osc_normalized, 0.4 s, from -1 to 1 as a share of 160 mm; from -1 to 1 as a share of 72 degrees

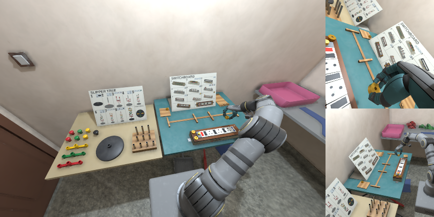R 421 -363 157, 0 0 -100, 90 45 0, 18, tips 13 23 104, 20 54 105, 5 53 105. Base. Head -10 44. Camera 20 144 695, 71 -12 -69, -17 -98 0

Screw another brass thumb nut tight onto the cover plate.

[-0.274, -0.422, -0.276, 0.003, -0.001, -0.067, 0.94, 0.007, 0.023, -0.011, -0.002, -0.013, 0.000, 0.000, 0.000, 0.000, 0.000, 0.000, 0.000, 0.000, 0.000]
